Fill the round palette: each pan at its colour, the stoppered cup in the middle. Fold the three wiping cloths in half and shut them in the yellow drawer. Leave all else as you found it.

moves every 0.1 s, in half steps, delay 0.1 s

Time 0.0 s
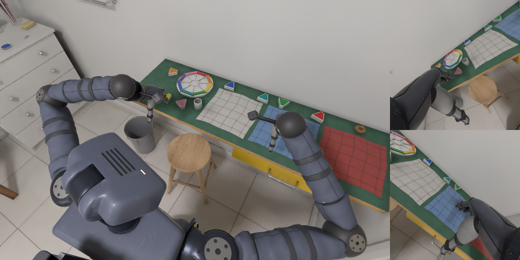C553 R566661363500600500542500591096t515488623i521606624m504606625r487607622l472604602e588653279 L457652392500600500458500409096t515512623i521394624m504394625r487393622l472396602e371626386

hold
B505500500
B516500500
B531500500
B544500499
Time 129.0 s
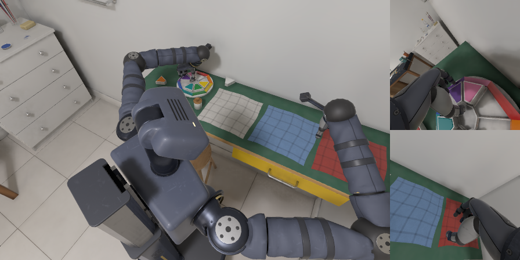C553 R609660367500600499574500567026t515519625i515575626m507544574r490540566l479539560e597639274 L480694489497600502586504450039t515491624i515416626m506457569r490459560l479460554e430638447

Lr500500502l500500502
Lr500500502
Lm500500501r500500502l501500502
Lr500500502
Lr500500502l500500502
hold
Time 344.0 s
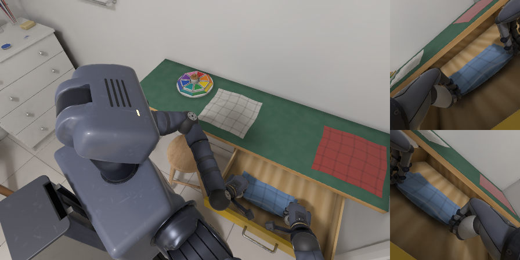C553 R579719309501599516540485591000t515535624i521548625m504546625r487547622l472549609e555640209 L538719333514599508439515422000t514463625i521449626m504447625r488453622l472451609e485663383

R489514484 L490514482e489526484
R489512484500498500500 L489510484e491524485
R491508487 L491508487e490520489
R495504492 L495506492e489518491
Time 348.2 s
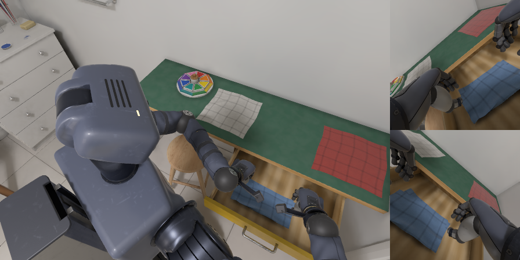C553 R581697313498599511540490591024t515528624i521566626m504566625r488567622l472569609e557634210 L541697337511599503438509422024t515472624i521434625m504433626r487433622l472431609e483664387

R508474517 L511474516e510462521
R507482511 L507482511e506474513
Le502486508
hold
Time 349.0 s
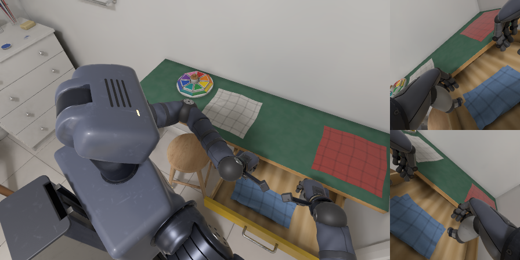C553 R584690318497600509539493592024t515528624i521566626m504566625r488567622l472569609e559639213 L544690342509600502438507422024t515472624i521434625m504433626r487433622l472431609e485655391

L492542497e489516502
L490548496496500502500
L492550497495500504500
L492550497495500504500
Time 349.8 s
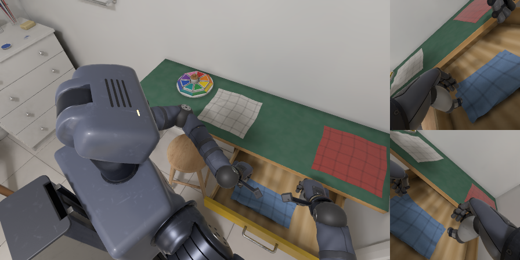C553 R584690318497600509539493592024t515528624i521566626m504566625r488567622l472569609e559639213 L541709341505600496438500421024t515472624i521434625m504433626r487433622l472431609e480662392

L495540497496500502500
L496530500
L496518500499500502500
L497508501
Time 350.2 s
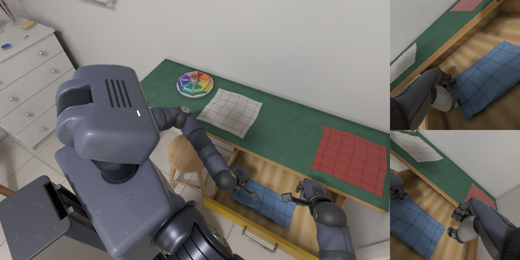C553 R584690318497600509539493592024t515528624i521566626m504566625r488567622l472569609e559639213 L539719340503600494438497422024t515472624i521434625m504433626r487433622l472431609e479665392

hold
L500500500
hold
L500500500
L500502500
hold
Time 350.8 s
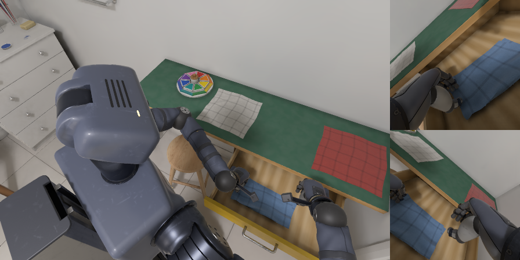C553 R584690318497600509539493592024t515528624i521566626m504566625r488567622l472569609e559639213 L539720340503600494438497422024t515472624i521434625m504433626r487433622l472431609e478665391

L500504500
L500508500
L498510499
L498508499
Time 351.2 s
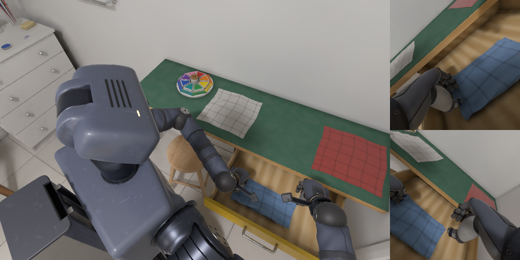C553 R584690318497600509539493592024t515528624i521566626m504566625r488567622l472569609e559639213 L539721340503600494438497422024t515472624i521434625m504433626r487433622l472431609e478666391

L500508500
L500508500
L500508500
L500508500
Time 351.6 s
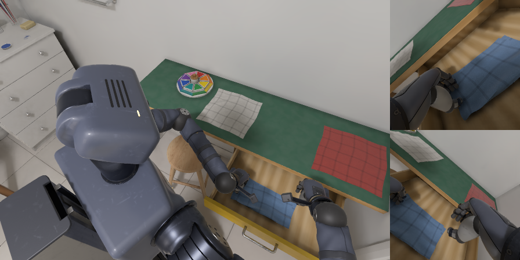C553 R584690318497600509539493592024t515528624i521566626m504566625r488567622l472569609e559639213 L539723340503600494438497422024t515472624i521434625m504433626r487433622l472431609e478667391

L500508500
L498510499
L500500500
hold
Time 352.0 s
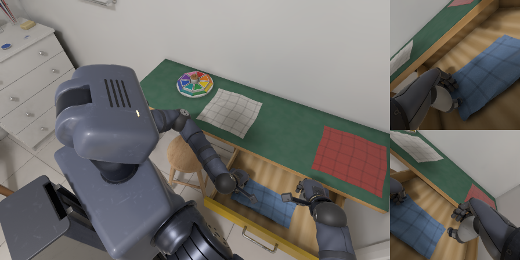C553 R584690318497600509539493592024t515528624i521566626m504566625r488567622l472569609e559639213 L539724340503600494438497421024t515473624i521434625m504434624r487433622l472431609e478667390

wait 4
Lm500498501
L498504499
L498506499
hold
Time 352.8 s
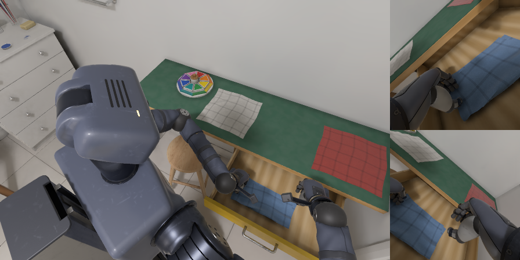C553 R584690318497600509539493592024t515528624i521566626m504566625r488567622l472569609e559639213 L539724340503600494438497421024t515473624i521434625m504434625r487433622l472431609e478667391

hold
L501506503497502501500
L504504505
L506504506500502500500
L507504507500504500500
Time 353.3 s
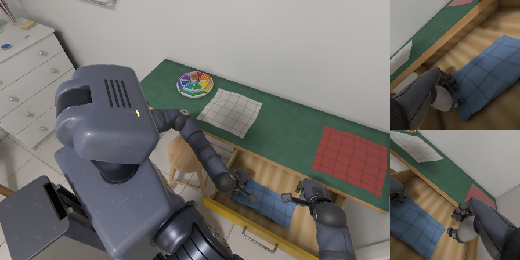C553 R584690318497600509539493592024t515528624i521566626m504566625r488567622l472569609e559639213 L539724340503600493437496422023t515473624i521434625m504435624r487433622l472431609e477667391

L507504507m500496502
L507504507500502500500m500495502
L507504507500504500500
L507504507m500494503
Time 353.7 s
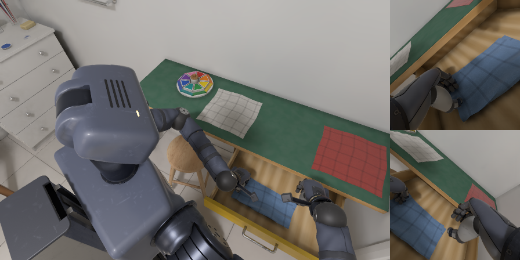C553 R584690318497600509539493592024t515528624i521566626m504566625r488567622l472569609e559639213 L541724342503600493436497423023t515473624i521434625m504436624r487433622l472431609e477667392

L508504510499502502500
L509504508499504502500m500494503
L507506507m500493502
L507506507500502500500
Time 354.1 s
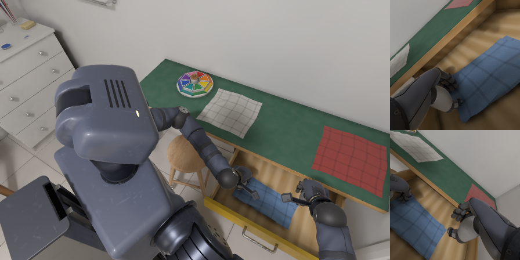C553 R584690318497600509539493592024t515528624i521566626m504566625r488567622l472569609e559639213 L542724343502600493434496425023t515473624i521434625m504435625r487433622l472431609e477666393

L506506509500502500500
L506504509500504500500m499493503
L506504509
L507506507498502499500m499493503
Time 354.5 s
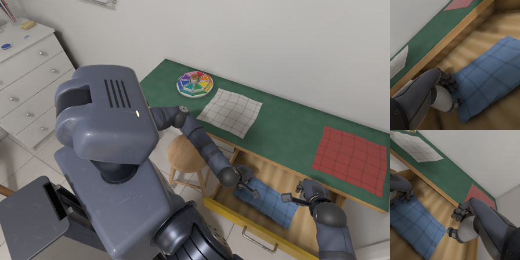C553 R584690318497600509539493592024t515528624i521566626m504566625r488567622l472569609e559639213 L543724344502600493433497426023t515473624i521434625m504434625r487433622l472431609e477665393

L504506505
L501506503499502502500
hold
hold
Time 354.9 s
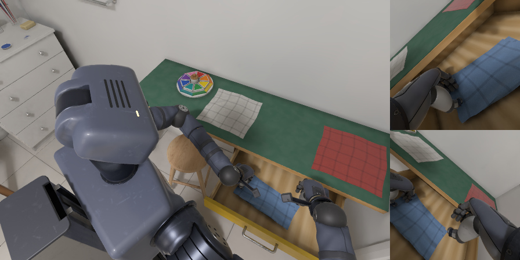C553 R584690318497600509539493592024t515528624i521566626m504566625r488567622l472569609e559639213 L544724345502600493431497427024t515473624i521434625m504434625r487433622l472431609e477665394

L499502502m500493503
L499496502
L496492507501498503500
L492488509500498504500
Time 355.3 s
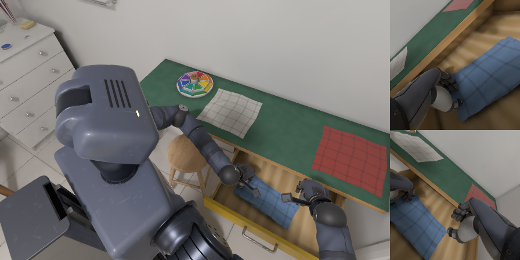C553 R584690318497600509539493592024t515528624i521566626m504566625r488567622l472569609e559639213 L544723345502600493431496428025t515473624i521434625m504431627r487433622l472431609e477665394

L486490510499498509500m500499500e501488510
L483492513500498512500m500505498
L481494514500498512500m500506498
L481494514501498510500m500505498
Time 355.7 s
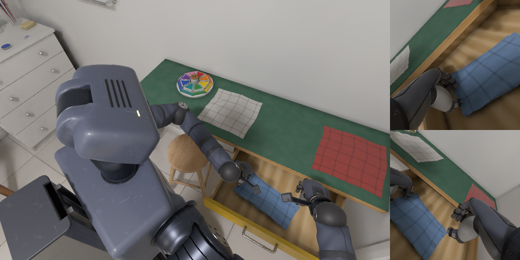C553 R584690318497600509539493592024t515528624i521566626m504566625r488567622l472569609e559639213 L541721347496600493433492426026t515473624i521434625m504429627r487433622l472431609e477663396

L483496513501498510500
L485496512499498509500
L489496510500498507500
L492498505500500504500
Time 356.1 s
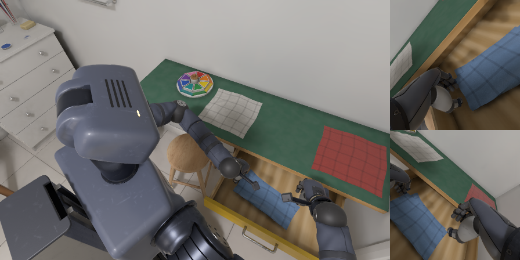C553 R584690318497600509539493592024t515528624i521566626m504566625r488567622l472569609e559639213 L538720350489599492435487425024t515473624i521434625m504434625r487433622l472431609e475662398

hold
L499500502
hold
hold
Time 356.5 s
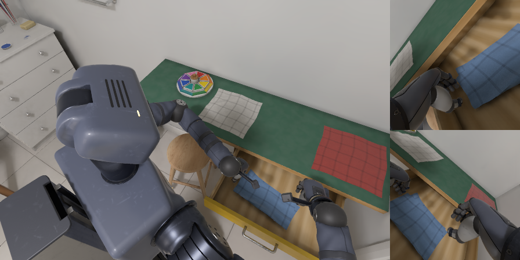C553 R584690318497600509539493592024t515528624i521566626m504566625r488567622l472569609e559639213 L537720351487599492435486425024t515473624i521434625m504434625r487433622l472431609e475662398

L500502500503498499500
L503502499506496499500
L507504500506496499500
L509506501508496498500
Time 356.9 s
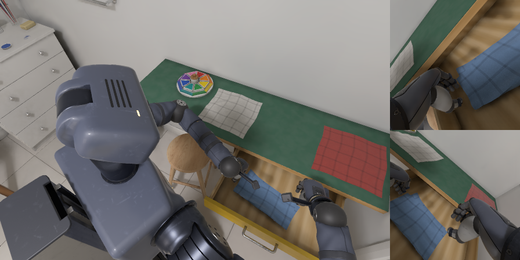C553 R584690318497600509539493592024t515528624i521566626m504566625r488567622l472569609e559639213 L537720351488599494436487424024t515473624i521434625m504434625r487433622l472431609e476662398

L508508503511494498500
L508506503512494496500
L509506501509494496500
L511508502509494496500
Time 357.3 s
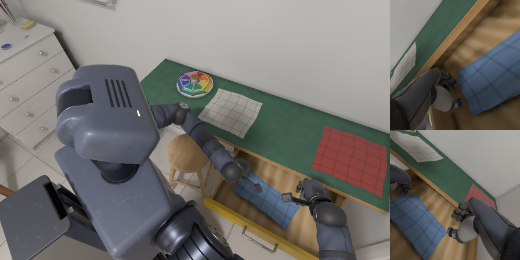C553 R584690318497600509539493592024t515528624i521566626m504566625r488567622l472569609e559639213 L539722352490599501439494421024t515473624i521434625m504434625r487433622l472431609e478663394

L506510502
L502512501503498499500
L499510502
L500506500
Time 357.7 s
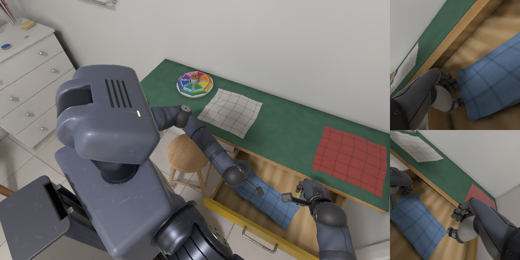C553 R584690318497600509539493592024t515528624i521566626m504566625r488567622l472569609e559639213 L540724352491599505441499419024t515473624i521434625m504434625r487433622l472431609e479664392

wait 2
Li500499501
L501504503
L502504504
L506506506
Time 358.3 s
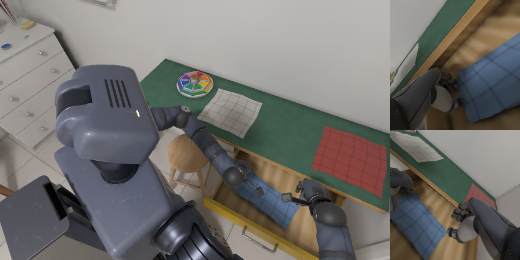C553 R584690318497600509539493592024t515528624i521566626m504566625r488567622l472569609e559639213 L541724352491599505441499419023t515473624i521435625m504434625r487433622l472431609e479664392

L506504509i500497501e503492502
L506504509i501495501
L506504509i501494501
L505504508i501493501
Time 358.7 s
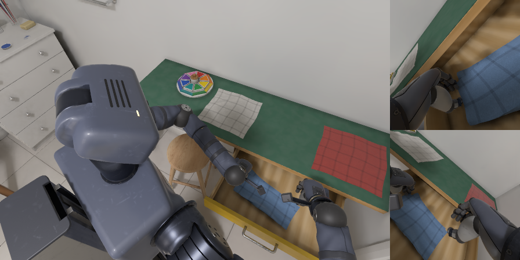C553 R584690318497600509539493592024t515528624i521566626m504566625r488567622l472569609e559639213 L542724354491599505441499419022t515473624i521437625m504434625r487433622l472431609e480662392

L506504509
L506504509i500494502
L506504509i500494502
L505504510
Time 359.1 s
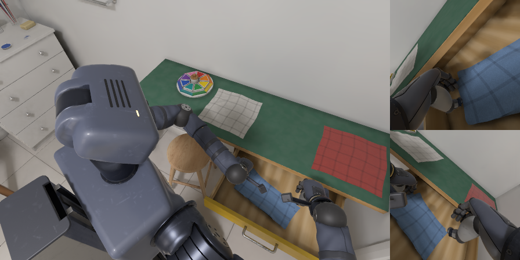C553 R584690318497600509539493592024t515528624i521566626m504566625r488567622l472569609e559639213 L543724355491600505441499419024t515473624i521434625m504434625r487433622l472431609e480662392

L505506510
L505506510
L505506510
L506506509
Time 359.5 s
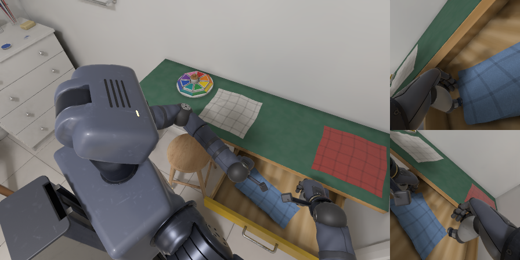C553 R584690318497600509539493592024t515528624i521566626m504566625r488567622l472569609e559639213 L544724356491600505441499419024t515473624i521434626m504434625r487433622l472431609e480662393

L505506508i500495500
hold
hold
Li501495501
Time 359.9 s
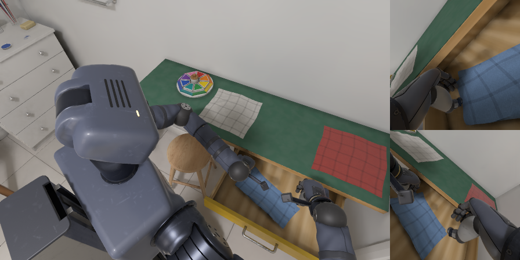C553 R584690318497600509539493592024t515528624i521566626m504566625r488567622l472569609e559639213 L545724357491600505441499419024t515473624i521433625m504434625r487433622l472431609e480661393

hold
R502500501t500496500i500504500m500504500r500504500l500504500 L500502504
R505500508t500487500i500512500m500512500r500512500l500512500 L501494503
R511498516t500480500i500520500m500518500r500516500l499520500 L499480502i500497501
R520498524500502500500t500475500i500524500m500524500r500521500l500519498 L496460500499500497500i500501500
R526496530498504499500t500475499i500522500m501525500r500522500l501517495 L492444497499502494500i499504500e502474520
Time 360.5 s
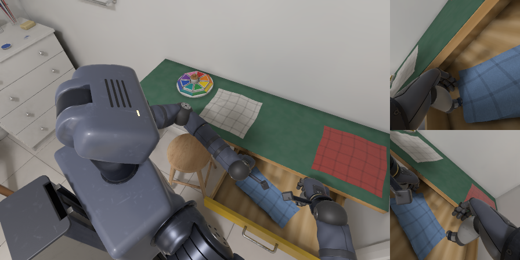C553 R585690319497600509539493592048t515516624i521579626m503578625r488578622l472582610e559642215 L545722358491599505441499419026t515473624i522429626m504434625r487433622l472431609e480661393

R527496536t500480498i500518498m501520500r500521499l501512495 L488438497497502493500
R529496537498502499500i500510498 L489436495497502493500i500503499
R529496537498504499500r500507499l499507496 L489438495498502492500
R530496535t500499500r500503500 L486438496498502492500
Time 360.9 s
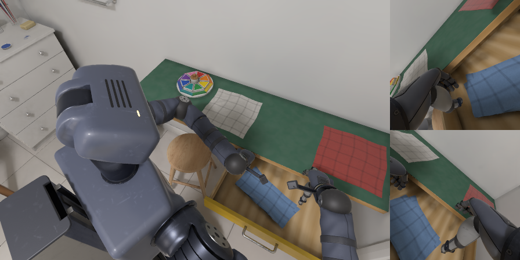C553 R590689326497600509541493591096t515490623i521603625m504604626r488602622l473599605e562651223 L544711357495600504440500420025t515473624i521433626m504434625r487433622l472431609e479656398

R530496535499504497500 L484438499496502491500
R529496537 L484438506496502491500e491472525
R529498537498504499500 L482442517497502493500
R529498537 L481448526497502493500
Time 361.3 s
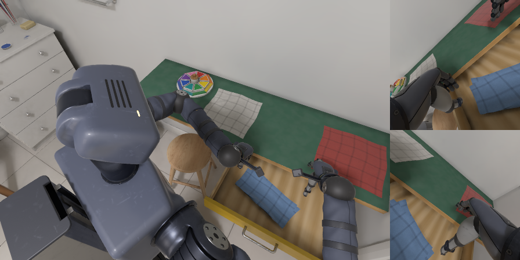C553 R597688334498600508543494590096t515488623i521606624m504606625r488607621l473601604e565656233 L541696357503600502439503421024t515473624i521434625m504434625r487433622l472431609e478651403

R529498537 L478458538499502494500
R529498537499502497500 L478468550499502497500
R529500537498504499500 L479480555498502499500
R529500537498504499500 L481488559e450484542
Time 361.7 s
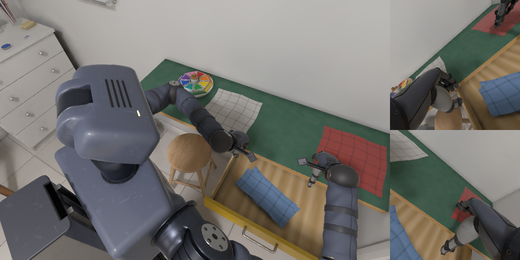C553 R604688342499600507545495589096t515488623i521606624m504606625r488607621l473601604e568659244 L536686365507600500438505422024t515473624i521434625m504434625r487433622l472431609e471647411

R530500535 L482494562e449484539
R530502535499502497500 L482496562e447488535
R530502535 L482498562e446490532
R529502537498502499500 L482498562e446488530
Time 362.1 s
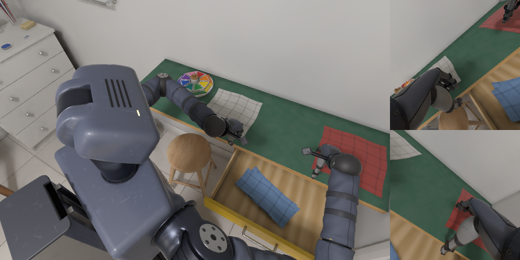C553 R610689350499600505547496588096t515488623i521606624m504606625r488607621l473601604e570660254 L532685378508600500438504422024t515473624i521434625m504434625r487433622l472431609e460644419

R527504536498504499500 L482498562e445490527
R529504537 L480498561e445490524
R529504537498502499500 L480498561e443490523
R529502537498502499500 L482498562e445488520
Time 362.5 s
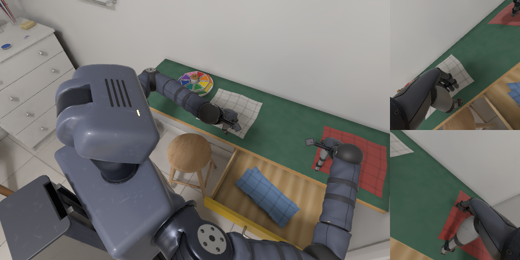C553 R616690358500600504548496588096t515488623i521606624m504606625r488607621l473601604e571659265 L528684391507600500438504422024t515473624i521434625m504434625r487433622l472431609e448642425

R527504536 L482498562
R529504537499502497500 L483498560
R530504535 L483498560
R528504534498502499500 L483498560
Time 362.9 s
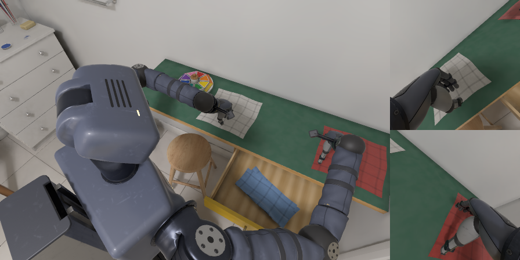C553 R623690366500600503549497587096t515488623i521606624m504606625r488607621l473601604e572657276 L525684405508600500438504422024t515473624i521434625m504434625r487433622l472431609e436640429

R526504533 L482498558
R523502531498502499500 L484498551
R517502522 L488498537
R510502514 L492498523
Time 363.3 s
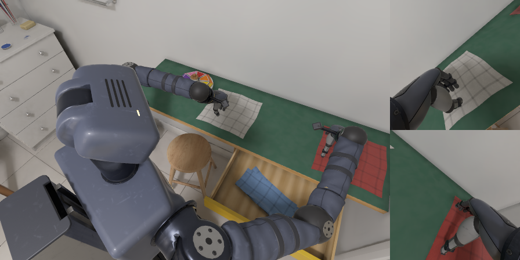C553 R628691373500600502550498586096t515488623i521606624m504606625r488607621l473601604e571652288 L521683417508600499438504422024t515473624i521434625m504434625r487433622l472431609e427638430

R506502506
L499500502
L500500500
hold
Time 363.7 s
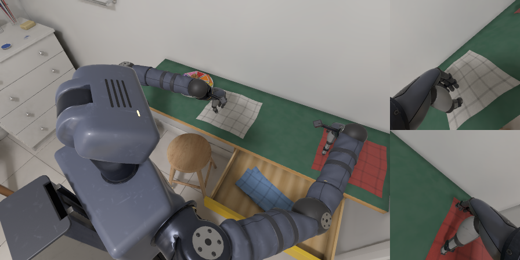C553 R630692375501600502550498586096t515488623i521606624m504606625r488607621l473601604e570651291 L520683420508600500438504422024t515473624i521434625m504434625r487433622l472431609e425638430

R500500500
R501504498
R501508498
R499516497
R499522497
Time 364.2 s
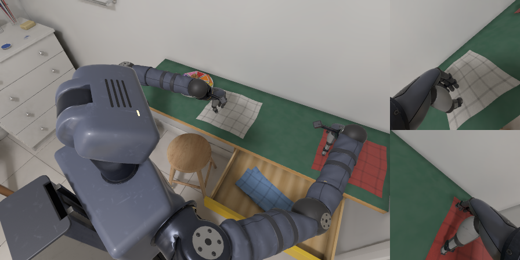C553 R630693375501600502550498586096t515488623i521606624m504606625r488607621l473601604e570651291 L520683420508600500438504422024t515473624i521434625m504434625r487433622l472431609e425638430

R500522496
R500520496
R499514497
R499510497
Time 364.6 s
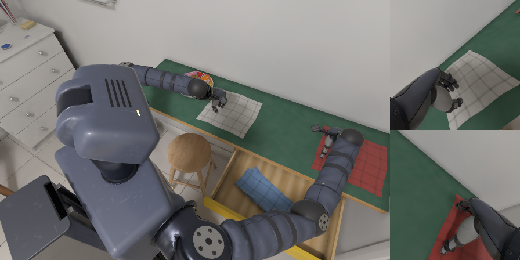C553 R630698374501600502550498586096t515488623i521606624m504606625r488607621l473601604e570653290 L520683420508600500438504422024t515473624i521434625m504434625r487433622l472431609e425638430

hold
R500502500
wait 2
R500502500
R500504500
hold
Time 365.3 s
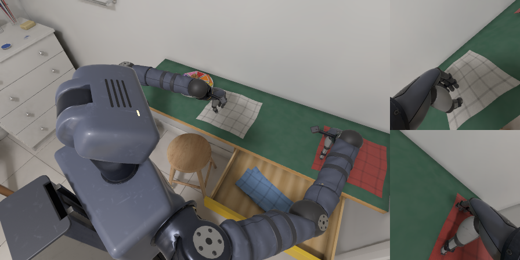C553 R630699374501600502550498586096t515487623i521606624m504606625r488607621l473601604e569654290 L520683420508600500438504422024t515473624i521434625m504434625r487433622l472431609e425638430

Rm499501500
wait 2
R494504501
R488504504
R479504510
R472502515
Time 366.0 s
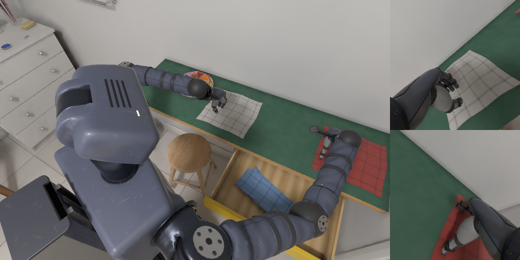C553 R630699374501600502551498586096t514488623i521606624m503606625r488607621l473601604e569655290 L520683420508600500438504422024t515473624i521434625m504434625r487433622l472431609e425638430

R468502517t503501501m502500500
R468502517
R468502517
R465502518t504501501
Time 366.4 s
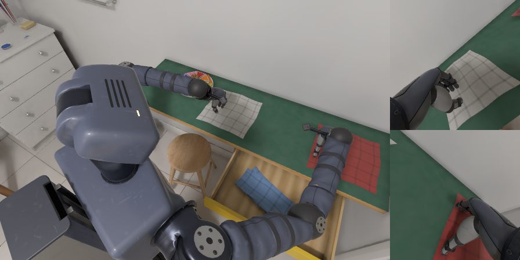C553 R623699378501600502550498586096t514487623i521606624m504607625r488607621l473601604e568657289 L520683420508600500438504422024t515473624i521434625m504434625r487433622l472431609e425638430

R465502518m501499500
R468502517
R468502517
R466502516
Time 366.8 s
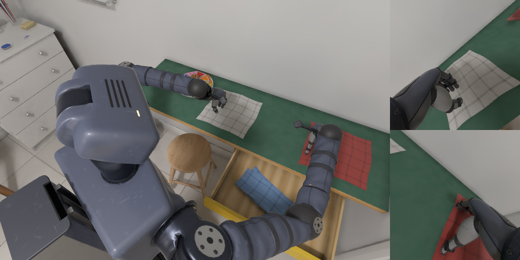C553 R616699381501600502550498586096t515488623i521606624m504607625r488607621l473601604e567659289 L520683420508600500438504422024t515473624i521434625m504434625r487433622l472431609e425638430

R466502516m501499500e498504499
R468502517 Le499492502
R468502517
R468502517
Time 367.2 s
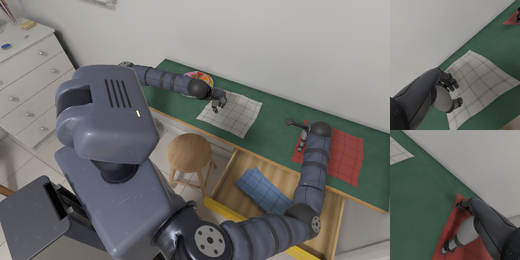C553 R610699384501600501550498586096t515488623i521606624m504607625r488607621l473601604e567660290 L520683420508600500438504422024t515473624i521434625m504434625r487433622l472431609e425637430

R468502517
R468502517t503501500
R466500516
R466500516m500499500
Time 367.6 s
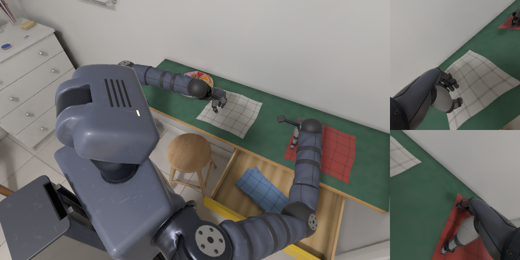C553 R603699388501600502550498586096t515488623i521606624m505606625r488607621l473601604e565661291 L520683420508600500438504422024t515473624i521434625m504434625r487433622l472431609e425637430

R469502516m500499501
R470502517500502500500
R468500517m500500501
R466502516t501501500
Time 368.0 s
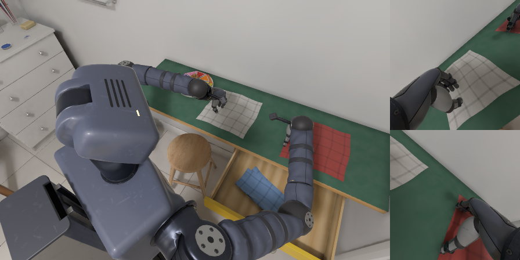C553 R597699391501600502551498586096t516488623i521606624m504606625r488607621l473601604e564663293 L520683420508600500438504422024t515473624i521434625m504434625r487433622l472431609e425637430

R469502516t499500500
R469500516t498499500m501499500
R469500516t498499500m502499500
R468500517
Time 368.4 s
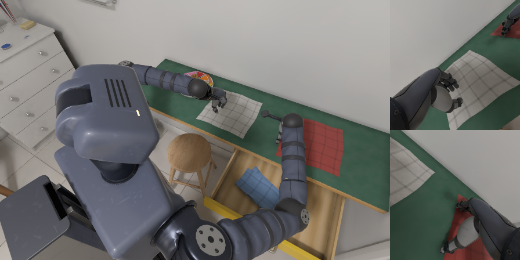C553 R589699395501600502551498586096t516488623i521606624m503607626r488607621l473602604e562664295 L520683420508600500438504422024t515473624i521434625m504434625r487433622l472431609e425637430

R468500517
R469500516
R469500516
R470500514
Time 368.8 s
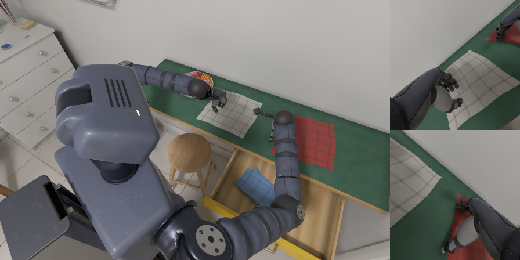C553 R582699398501600502551498586096t515488623i521606624m504606626r488607621l473602604e560665298 L520683420508600500438504422024t515473624i521434625m504434625r487433622l472431609e425637430

R470500514m501499499
R473500513
R482500510
R490500505
